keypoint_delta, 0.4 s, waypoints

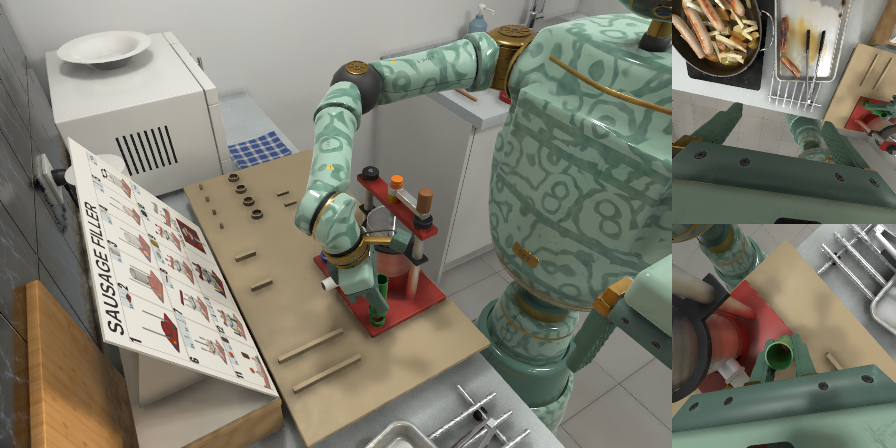R 70 591 465, 42 91 0, 1 0 -100, 23. L 226 318 137, 0 100 0, -48 0 87, 110. Base. Camera 730, -1 67 74, 100 1 0

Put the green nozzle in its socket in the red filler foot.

R500509501500500476500500522 L500500500 B500500500
